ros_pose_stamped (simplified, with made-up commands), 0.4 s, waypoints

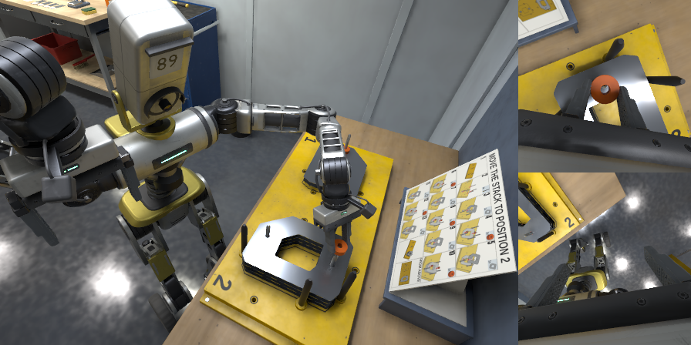R 332 -230 465, 0 0 -100, 0 -100 0, 110. L 539 201 167, 39 -10 -92, -24 -97 0, 38. Base. Camera 675 -241 814, -50 50 -70, 68 73 4
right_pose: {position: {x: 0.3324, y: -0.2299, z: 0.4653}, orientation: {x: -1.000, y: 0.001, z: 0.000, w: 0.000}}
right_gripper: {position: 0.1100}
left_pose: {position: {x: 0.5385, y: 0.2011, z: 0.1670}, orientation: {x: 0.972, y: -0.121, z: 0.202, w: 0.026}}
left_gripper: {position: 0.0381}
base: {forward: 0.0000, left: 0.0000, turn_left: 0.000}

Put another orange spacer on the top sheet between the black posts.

right_pose: {position: {x: 0.3316, y: -0.2293, z: 0.4655}, orientation: {x: -1.000, y: 0.001, z: 0.000, w: 0.000}}
left_pose: {position: {x: 0.5417, y: 0.1980, z: 0.1516}, orientation: {x: 0.970, y: -0.122, z: 0.207, w: 0.029}}
left_gripper: {position: 0.0255}
base: {forward: 0.0000, left: 0.0000, turn_left: 0.001}
